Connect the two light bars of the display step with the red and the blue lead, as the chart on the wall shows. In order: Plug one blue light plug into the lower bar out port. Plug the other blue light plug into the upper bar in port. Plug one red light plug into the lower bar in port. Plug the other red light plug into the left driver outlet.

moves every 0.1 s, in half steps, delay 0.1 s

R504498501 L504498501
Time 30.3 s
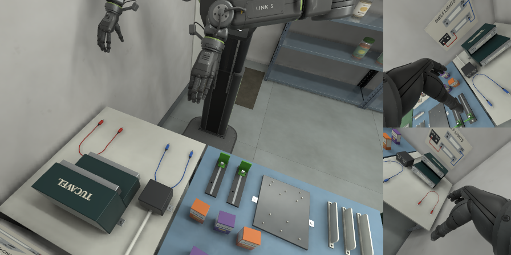C550 R426605452500600500460500408081t513490603i518589604m503590605r489590602l476588586e446514531 L511594373500600500539500592081t513510603i518411604m503410605r489410602l476412586e595536398

hold
Ri501500500r500491501l500498501
Rm501500500r500464495l502480506
Ri502500500m502500500r502446473l505455497
Rr502456456l506448473
Rl504466460
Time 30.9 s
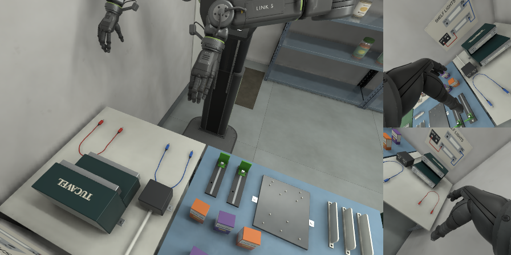C550 R426605452500600500460500408081t513490603i519589604m504590605r489554597l478566591e446514530 L511594373500600500539500592081t513510603i518411604m503410605r489410602l476412586e595536398

hold
Rl500500488
Rr500500498l501500497
Rr500500498l501500498 B501500504
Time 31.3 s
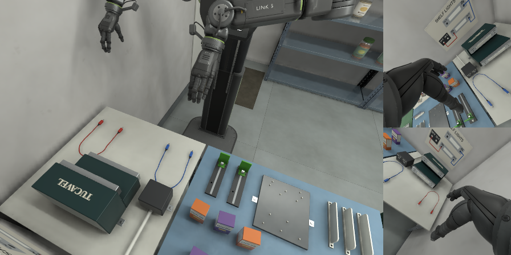C550 R426605452500600500460500408081t513489603i520589604m505590605r491533559l482532552e446514530 L511594373500600500539500592081t513510603i518411604m503410605r489410602l476412586e595536398

B505499513
Rr500500498 L503500500 B510497526
B515496538
Rl500501499 B519495549
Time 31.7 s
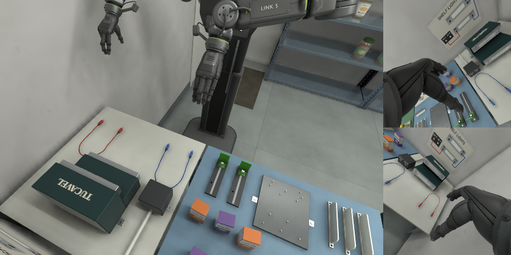C550 R427604445500600500464500407081t513489603i520589604m505590605r491533557l483532551e444514524 L515594370500600500536500593081t513510603i518411604m503410605r489410602l476412586e598536398

B523494558
R503498500r500501499 B526494566
B527494571
B528494574
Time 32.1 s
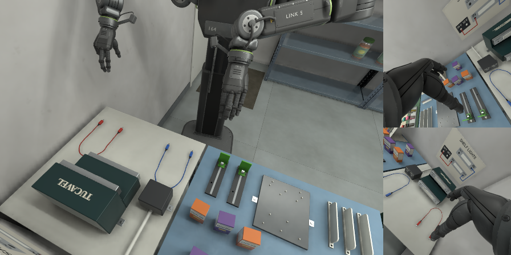C550 R434605415500600500481500402081t513489603i520589604m505590605r491533556l482533550e437514496 L533594356500600500519500598081t513510603i518411604m503410605r489410602l476412586e611536399

B529494575
B529494573
B527494569
B524494563
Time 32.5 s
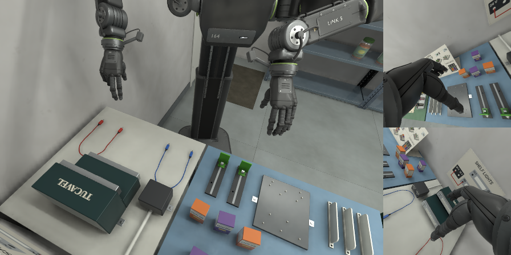C550 R451605379500600500504500400081t513489603i520589604m505590605r492534556l482533550e436514459 L561594343500600500496500600081t513510603i518411604m503410605r489410602l476412586e627536403

B520495554
B517496544
B513497533
B507498520
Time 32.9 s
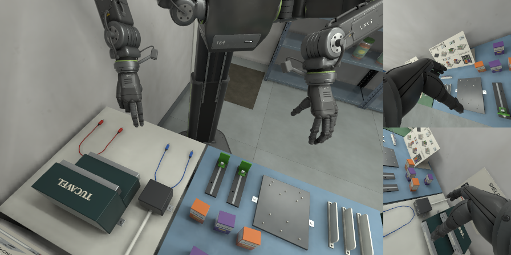C550 R469605354500600500520500402081t513489603i520589604m505590605r492534556l482533550e440514431 L583594338500600500479500598081t513510603i518411604m503410605r489410602l476412586e638536409

hold
hold
hold
hold
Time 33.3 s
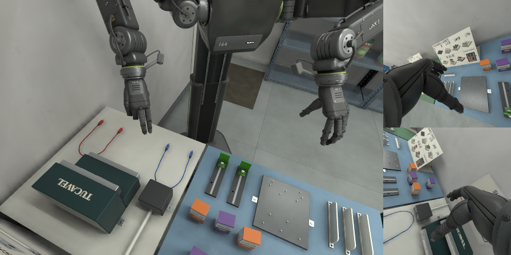C550 R473605350500600500524500403081t513489603i520589604m505590605r492534556l482533550e442514426 L588594338500600500476500597081t513510603i518411604m503410605r489410602l476412586e640536410

hold
hold
hold
hold
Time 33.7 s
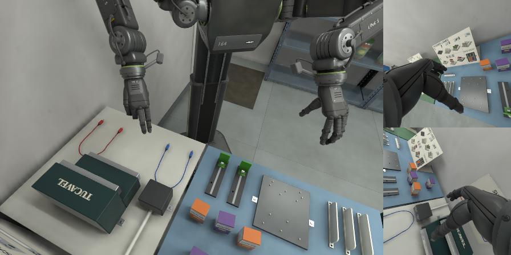C550 R473605350500600500524500403081t513489603i520589604m505590605r492534556l482533550e442514425 L588594338500600500476500597081t513510603i518411604m503410605r489410602l476412586e640536410

hold
R500502504 L500502504
R502514502e501516496 L502514502e500516498
R502530502e501530496 L502530502e500532498
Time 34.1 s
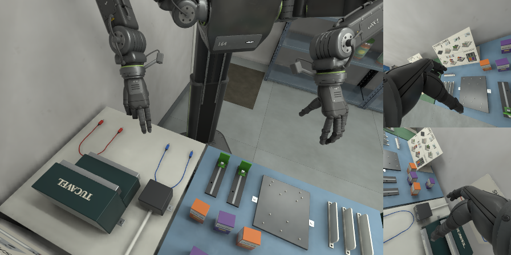C550 R473605350500600500524500403081t513489603i520589604m505590605r492534556l482533550e442514426 L588594338500600500476500597081t513510603i518411604m503410605r489410602l476412586e640536410

R502544502e498548496 L502546502e500546498
R502556504e487562496 L502556504e500554496
R502556504e489562495 L502556504e500554496
R500552504e496556497 L500552504e500552498
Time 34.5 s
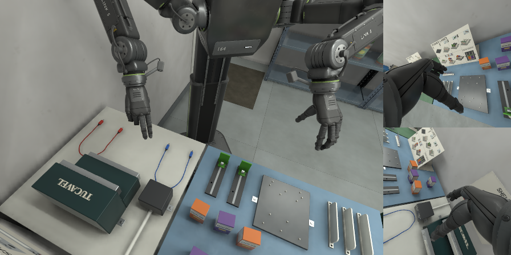C550 R473612350500600500524500403081t513489603i520589604m505590605r492534556l482533550e441521425 L588602338500600500476500597081t513510603i518411604m503410605r489410602l476412586e640543410

R500546504e502550498 L500548504e498550498
R502546504e502550498 L502548504e498552498
R502548504e500552496 L502550504e500552498
R502546502e501548496 L502546502e500550498
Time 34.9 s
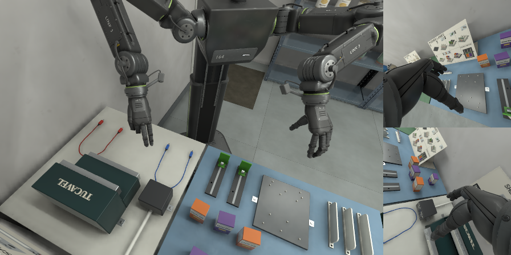C550 R473620350500600500524500403081t513489603i520589604m505590605r492534556l482533550e440531425 L588610338500600500476500597081t513510603i518411604m503410605r489410602l476412586e640552410

R500546502e501548496 L500546502e498550498
R500544502e502548498 L500544502e498548498
R502546504e502550498 L502546504e500550500
R502544504e506546497 L502544504e500550500
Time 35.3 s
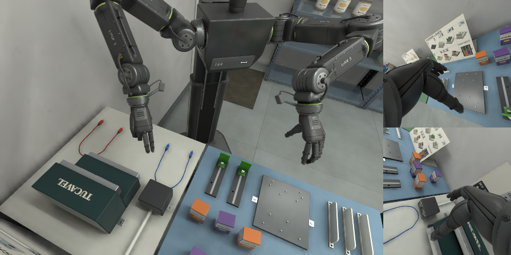C550 R473630350500600500524500403081t513489603i520589604m505590605r492534556l482533550e440540425 L588620338500600500476500597081t513510603i518411604m503410605r489410602l476412586e640561409

R502536504e514534498 L502536504e498546502
R502522504e514520498 L502522502
Re508508499
hold
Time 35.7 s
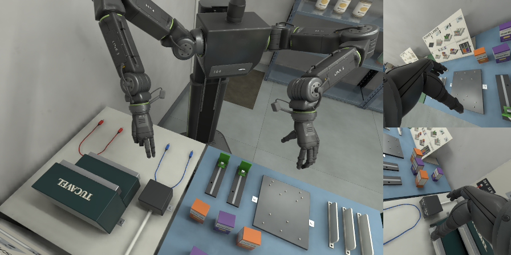C550 R473637350500600500524500403081t513489603i520589604m505590605r492534556l482533550e442546425 L588627338500600500476500597081t513510603i518411604m503410605r489410602l476412586e640569410

R500498502
L500500504
hold
hold
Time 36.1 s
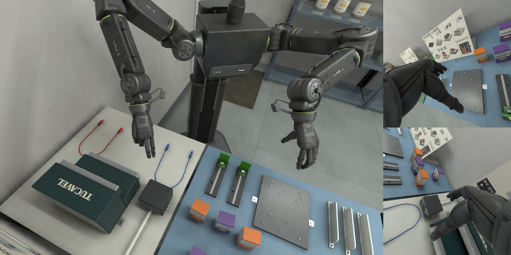C550 R473637350500600500524500403081t513489603i520589604m505590605r492534556l482533550e442546425 L588627338500600500476500597081t513510603i518411604m503410605r489410602l476412586e640569410

E488500
E463500
E429499
E398499
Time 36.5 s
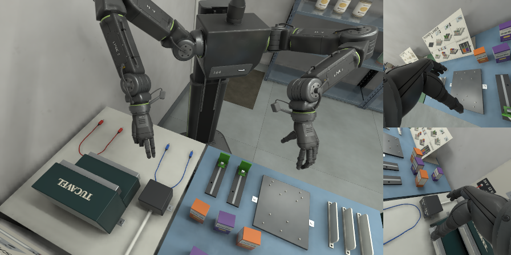C550 R473637350500600500524500403081t513489603i520589604m505590605r492534556l482533550e442546425 L588627338500600500476500597081t513510603i518411604m503410605r489410602l476412586e640569410

E379498
E376499
E390499
E419499
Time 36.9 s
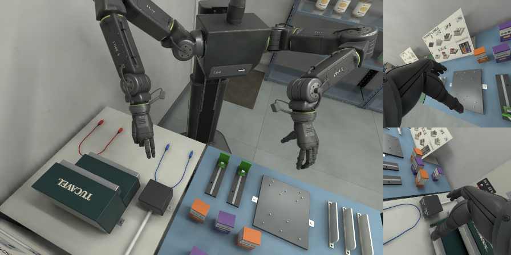C550 R473637350500600500524500403081t513489603i520589604m505590605r492534556l482533550e442546425 L588627338500600500476500597081t513510603i518411604m503410605r489410602l476412586e640569410

hold
hold
hold
hold
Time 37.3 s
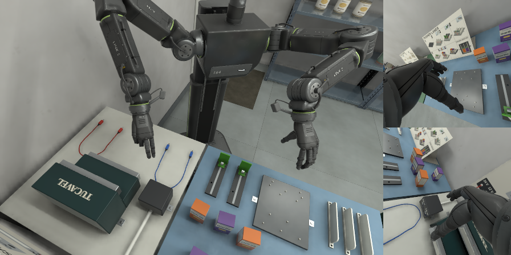C550 R473637350500600500524500403081t513489603i520589604m505590605r492534556l482533550e442546425 L588627338500600500476500597081t513510603i518411604m503410605r489410602l476412586e640569410

hold
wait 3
R495502506e489510504
R485510514e475524514
R474522525501498498500e455544527
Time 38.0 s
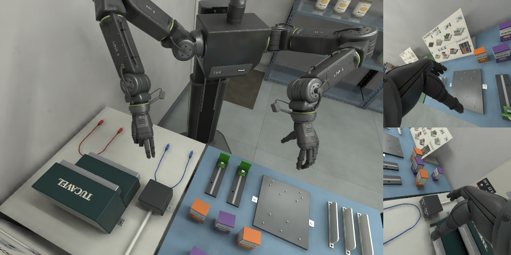C550 R472638351500600500524500403081t513489603i520589604m505590605r492534556l482533550e442546426 L588627338500600500476500597081t513510603i518411604m503410605r489410602l476412586e640569410

R471538536505496496500e441566536
R482556544508488493500e431592536
R509574552510478490500e430616531
R545586553511464488500e436638512
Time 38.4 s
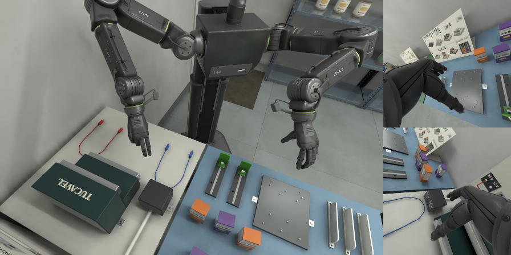C550 R468645357503600503528502404081t513489603i520589604m505590605r492534556l482533550e432557432 L588627338500600500476500597081t513510603i518411604m503410605r489410602l476412586e640569410

R584590555512448487500e449648492
R617582554512434487500e468646466
R640568553507422488500e486636445
R644548551502418491500e502614430
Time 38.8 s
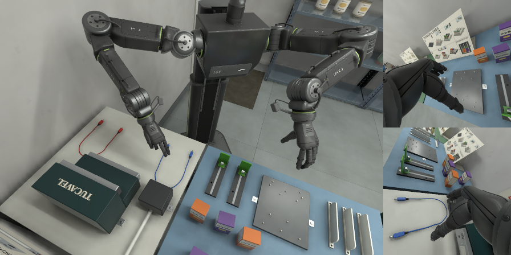C550 R480659365509599511552505415081t513489603i520589604m505590605r492534556l482533550e423581432 L588627338500600500476500597081t513510603i518411604m503410605r489410602l476412586e640569410

R635532550498418493500
R614518544494426495500
R589510538492438497500e521548438
R559504528494456498500e518526451
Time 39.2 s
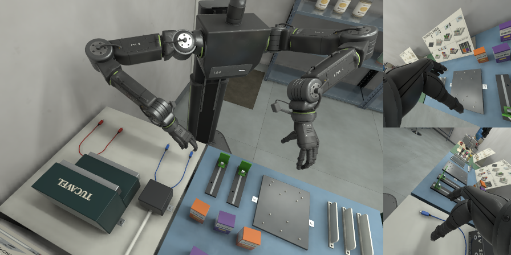C550 R506667374506599514589501455081t513489603i520589604m505590605r492534556l482533550e424599420 L588627338500600500476500597081t513510603i518411604m503410605r489410602l476412586e640569410

R531500518496474499500
hold
hold
hold
